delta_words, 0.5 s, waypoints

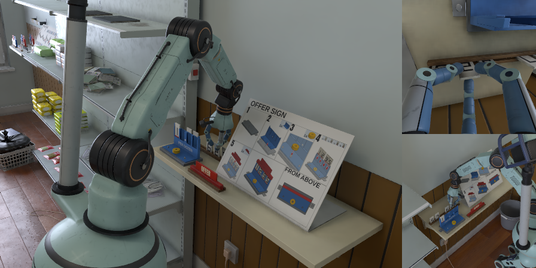R 80 605 1362, -13 97 18, -9 -20 98, 23, tips 0 -19 146, 17 9 146, -17 10 146. Base. Camera 1527, 1 38 92, 100 -3 0

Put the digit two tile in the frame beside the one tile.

R right 0 close 15t500508500i493496500m507496500 B500500500
